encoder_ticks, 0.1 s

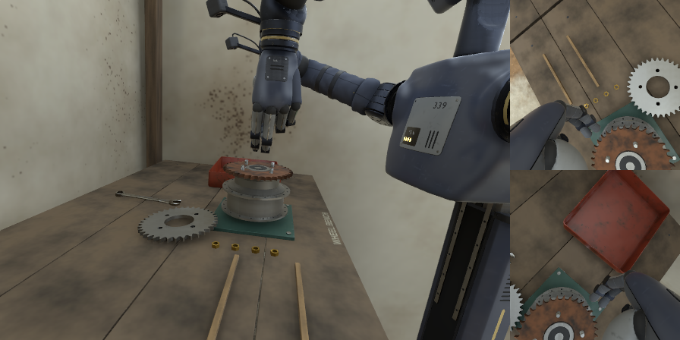R joints 115 43 -95 110 112 -92 164, 458 -113 207, 7 64 -77, -9 -76 -64, 61, tips 15 9 124, 24 85 126, 6 85 125, -10 40 66, -21 39 59. L joints 113 29 -95 100 112 -90 153, 476 36 206, -8 -64 -77, -10 -76 64, 60, tips 15 -9 125, 23 -84 125, 6 -85 125, -10 -40 66, -21 -39 60. Torso joints 637. Base. Camera 544 514 246, -13 -96 -23, -99 11 8
3351,2534,965,3304,3317,1003,3919,61,15,9,124,24,85,126,6,85,125,-10,40,66,-21,39,59,3334,2379,963,3186,3324,1028,3792,60,15,-9,125,23,-84,125,6,-85,125,-10,-40,66,-21,-39,60,637,0,0,2048

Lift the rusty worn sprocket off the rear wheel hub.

3345,2534,963,3309,3311,1009,3921,61,15,9,124,24,85,126,6,85,125,-10,40,66,-21,39,60,3329,2379,961,3190,3318,1033,3795,61,15,-9,125,23,-84,125,6,-85,125,-10,-40,67,-21,-39,60,637,0,0,2048
